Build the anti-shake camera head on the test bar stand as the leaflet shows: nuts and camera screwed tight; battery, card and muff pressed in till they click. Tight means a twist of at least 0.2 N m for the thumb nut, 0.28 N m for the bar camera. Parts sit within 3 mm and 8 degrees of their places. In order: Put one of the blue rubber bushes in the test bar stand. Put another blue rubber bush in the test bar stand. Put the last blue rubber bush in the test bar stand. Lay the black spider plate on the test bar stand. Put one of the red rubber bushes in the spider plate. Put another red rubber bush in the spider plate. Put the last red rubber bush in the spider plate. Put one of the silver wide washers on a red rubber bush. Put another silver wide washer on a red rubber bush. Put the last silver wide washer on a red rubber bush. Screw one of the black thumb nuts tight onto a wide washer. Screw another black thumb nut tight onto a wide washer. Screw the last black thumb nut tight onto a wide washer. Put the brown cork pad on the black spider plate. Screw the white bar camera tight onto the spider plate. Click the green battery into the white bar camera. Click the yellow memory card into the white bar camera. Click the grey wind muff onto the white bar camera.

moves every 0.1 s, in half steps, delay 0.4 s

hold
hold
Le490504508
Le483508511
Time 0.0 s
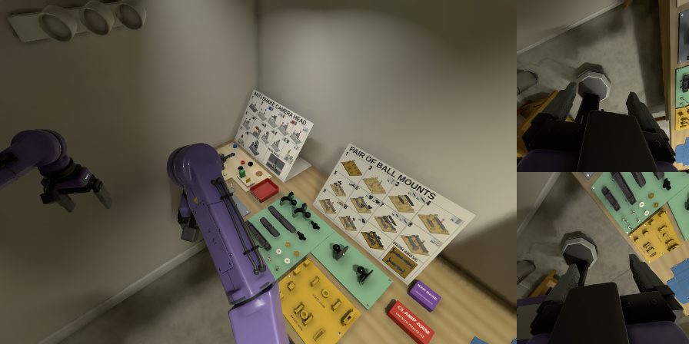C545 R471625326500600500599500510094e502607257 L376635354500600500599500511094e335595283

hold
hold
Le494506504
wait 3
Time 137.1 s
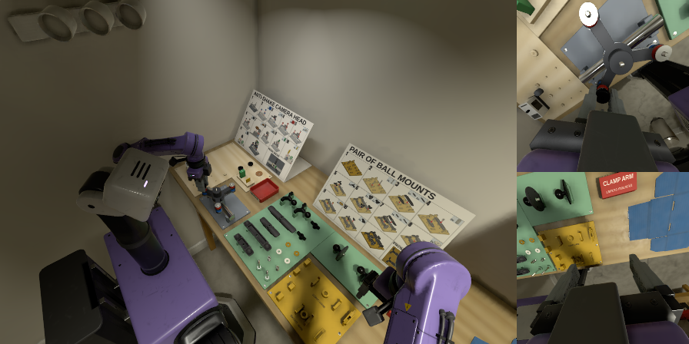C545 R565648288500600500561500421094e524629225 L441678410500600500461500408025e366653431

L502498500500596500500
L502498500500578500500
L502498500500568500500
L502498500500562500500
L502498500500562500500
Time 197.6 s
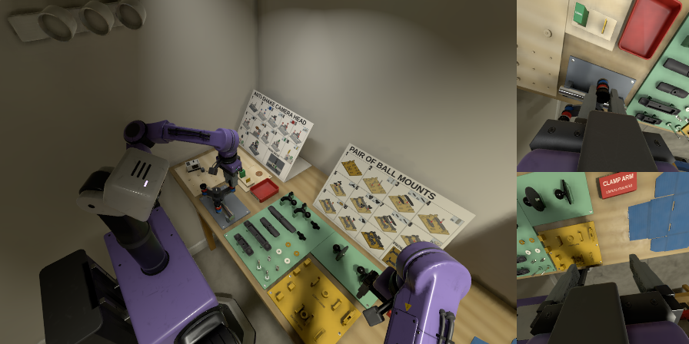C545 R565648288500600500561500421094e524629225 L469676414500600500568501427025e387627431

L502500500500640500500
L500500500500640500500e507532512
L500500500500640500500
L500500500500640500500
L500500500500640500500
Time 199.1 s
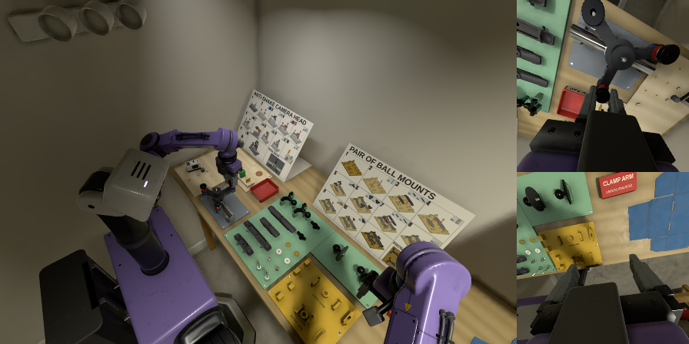C545 R565648288500600500561500421094e524629225 L469677414500600500429500570025e393646438

L502500500500632500500
L502500500500598500500
L502500500498558500500
hold
hold
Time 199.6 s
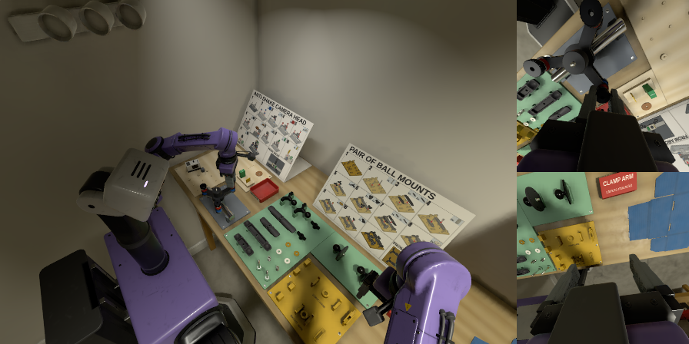C545 R565648288500600500561500421094e524629225 L469677414500600500534500594025e395653439

hold
hold
L502500500500500500515
L502500500500498498510
hold
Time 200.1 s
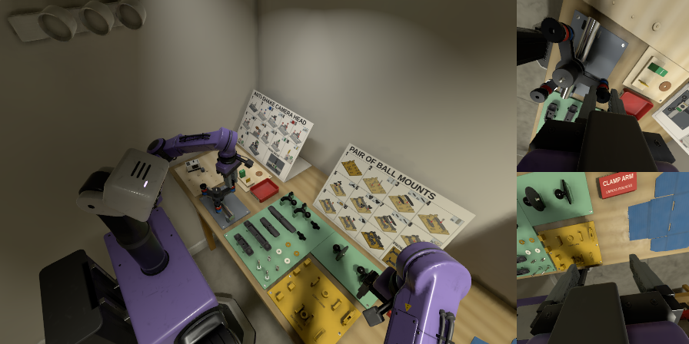C545 R565648288500600500561500421094e524629225 L469677414500600500557500582025e396654440

hold
L498500500500476500500
L498500500500432500500
L500500500500390500500
L500500498500368500500
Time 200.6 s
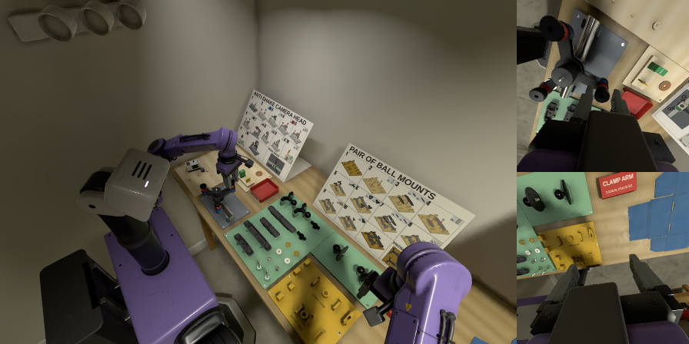C545 R565648288500600500561500421094e524629225 L469677414500600500557500582035e396654440

L500500500500362500500e488472495
L500500500500362500500
L500500500500360500500
L500500500500360500500
L500498500500360500500e490474494
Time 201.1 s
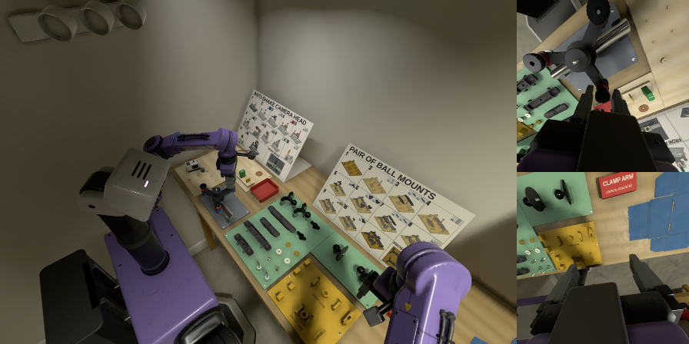C545 R565648288500600500561500421094e524629225 L469677414500600500498500600035e394650439

L500498500500360500500
L500500500500362500500
L500500500500362500500
L500500500500362500500e492476492
L500498500500360500500
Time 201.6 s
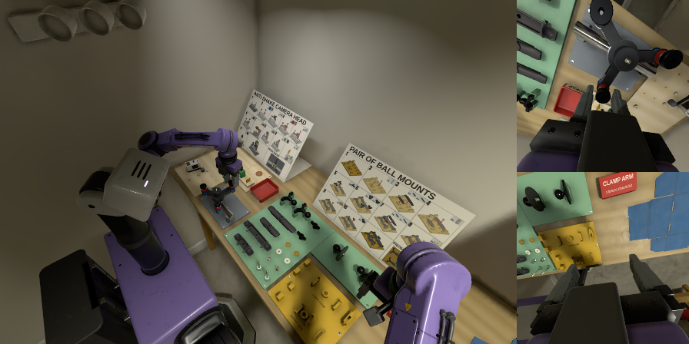C545 R565648288500600500561500421094e524629225 L469677414500600500412500548035e392644438

L500498500500360500500
L500498500500360500500e492472490
L500500500500360500500
L500500500500362500500e492474490
L500500500500362500500
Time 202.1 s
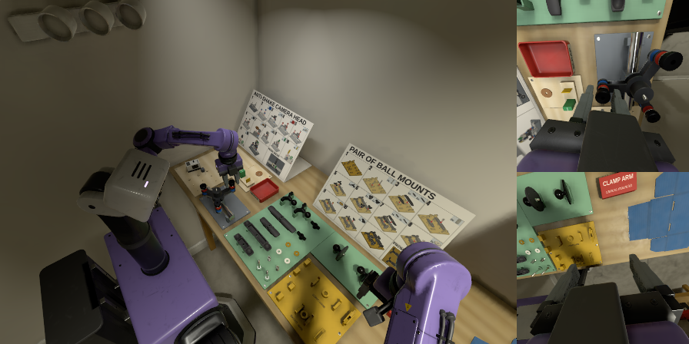C545 R565648288500600500561500421094e524630225 L469677414500600500414500449035e390638436

L498500500500362500500e493474488
L498500500500360500500
L500500500500360500500e495472486
L500500500500360500500
L500498500500360500500
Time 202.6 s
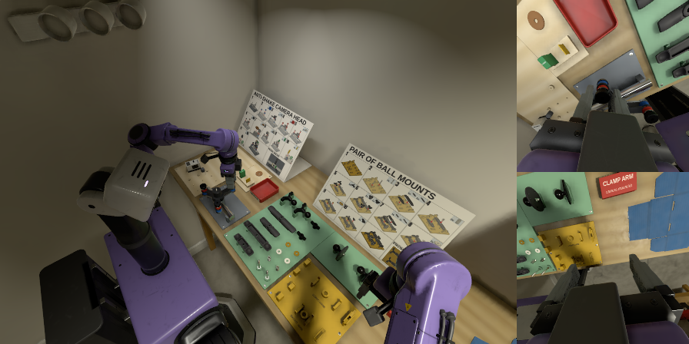C545 R565648288500600500561500421094e524629225 L469677414500600500501500400035e388632433

L500498500500378500500e495468482
L500498500500408500500
L500500500500442500500
hold
hold
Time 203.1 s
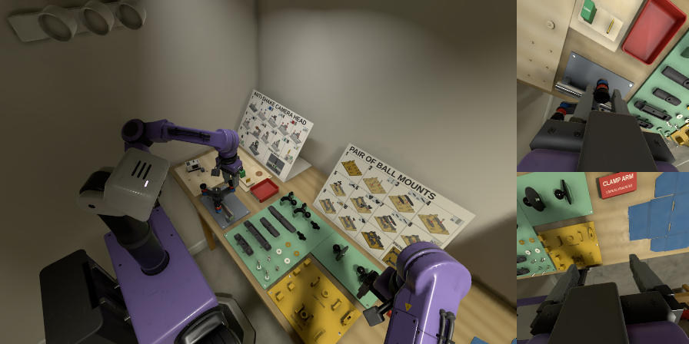C545 R565648288500600500561500421094e524629225 L469677414500600500591500458035e387623429

hold
hold
L500500500500500500486
hold
hold
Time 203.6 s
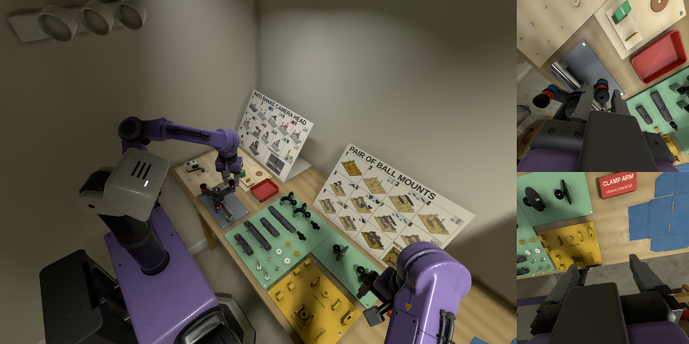C545 R565648288500600500561500421094e524629225 L469677414500600500599500483035e387621428

hold
L500500498500526500495
L500500498500570500500e501524514
L500500498500610500500
L500500498500632500500
L500500498500638500500e505536520
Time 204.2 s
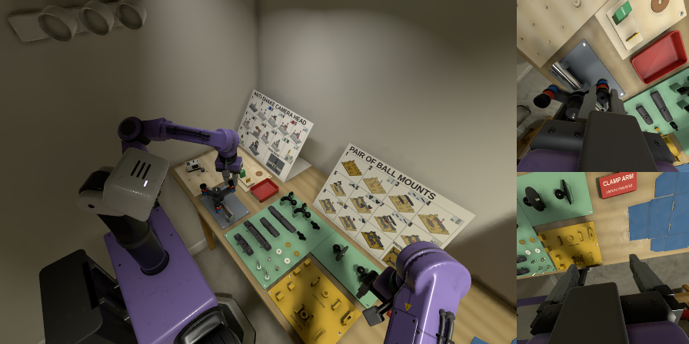C545 R565648288500600500561500421094e524629225 L469677414500600500599500483025e386621428

L500500498498640500500
L500500500498640500500
L500500500500640500500e507534516
L500500500500640500500
L500500500500640500500
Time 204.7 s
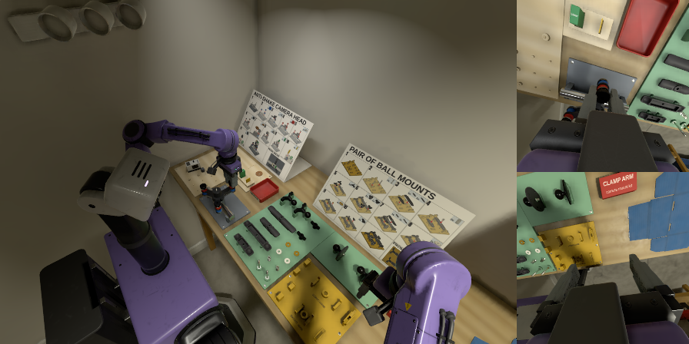C545 R565648288500600500561500421094e524629225 L469677414500600500562500421025e387627431

L500500500500640500500e507530512
L500500500500640500500
L500500500500638500500
L500500500500638500500e510528510
L500500500500638500500
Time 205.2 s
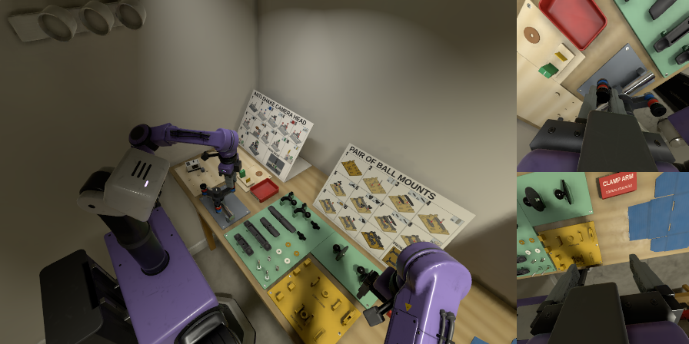C545 R565648288500600500561500421094e523629225 L469677414500600500453500412025e389635435

L500500500500640500500
L502500500500640500500e510528508
L502500500500640500500
L502500500500640500500
L502500500500640500500e510532508
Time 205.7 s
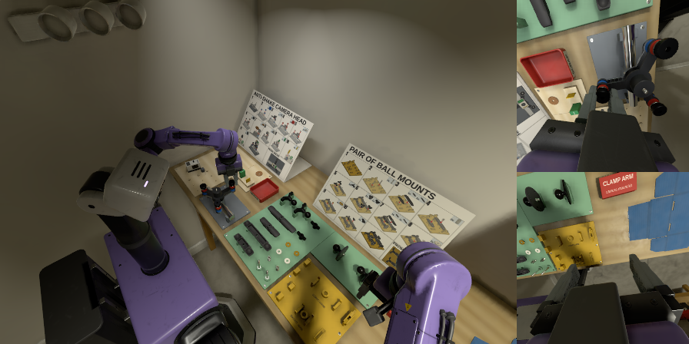C545 R565648288500600500561500421094e524629225 L469677414500600500401500485025e390640437

L502500500500640500500
L502500500500640500500
L502500500500640500500
L502500500500638500500e516532505
L502500500500638500500
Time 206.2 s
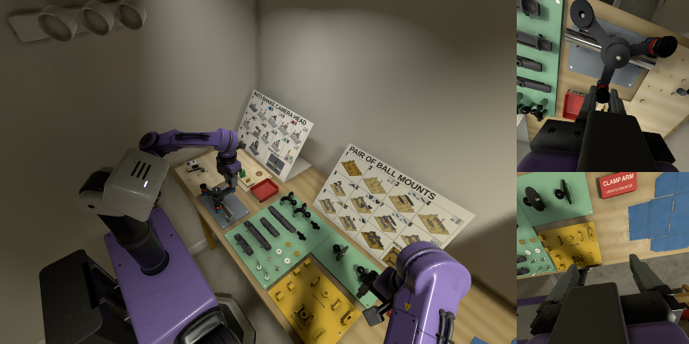C545 R565648288500600500561500421094e524629225 L469677414500600500437500578025e392646438

L502500500498640500500
L502500500498630500500
L502500500498614500500
L502500498500582500500e514526503
L502500498500546500500
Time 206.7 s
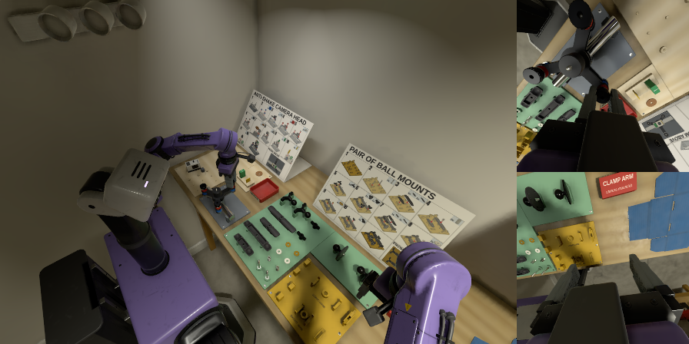C545 R565648288500600500561500421094e523630225 L469677414499600501535500594025e395652439

hold
hold
hold
L502500498500500500515
L502500498500500500510
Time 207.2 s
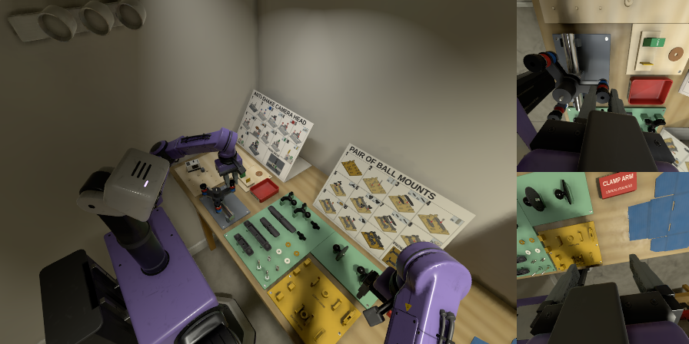C545 R565648288500600500561500421094e524629225 L469677414500600500591500542025e398658440

hold
L500500500
L498500500500492500500
L498500500500454500500
L500500500500410498500
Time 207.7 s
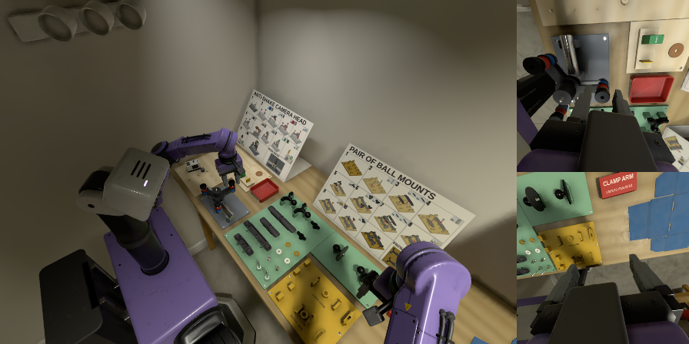C545 R565648288500600500561500421094e524629225 L469677414500600500591500541035e398658440

L500500500500376498500
L500500500500364498500
L500498500500360500500e488468495
L500498500500360500500
L500500500500360500500
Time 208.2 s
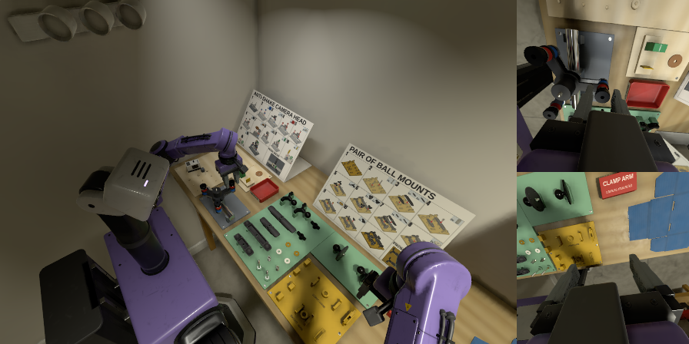C545 R565648288500600500561500421094e524629225 L469677414500600500579500561035e397656440

L500500500500362500500
L500500500500362500500e488474495
L500498500500362498500
L500500500500360498500
L500500502500360500500
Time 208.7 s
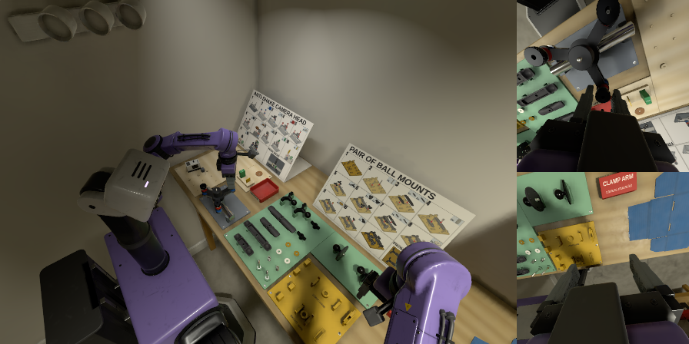C545 R565648288500600500561500421094e523630225 L469677414500600500478500598035e393647439

L500500500500360500500e492478494
L500498500500362500500
L500500500500362500500
L500498500500362500500
L498500500500360500500e492474490
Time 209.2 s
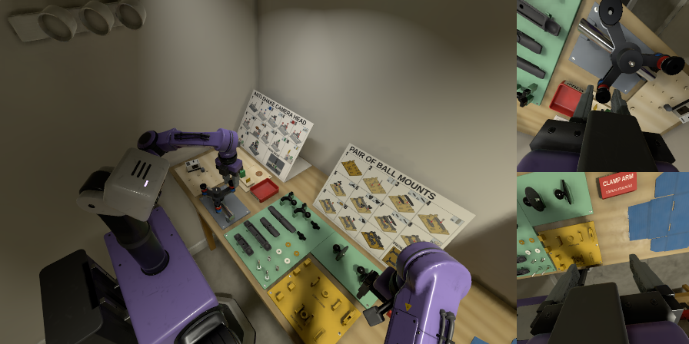C545 R565648288500600500561500421094e524629225 L469677414500600500405500530035e391641437

L498498500500360500500
L500500500500360500500
L500500500500360500500e494474490
L500500500500362500500
L500500500500362500500
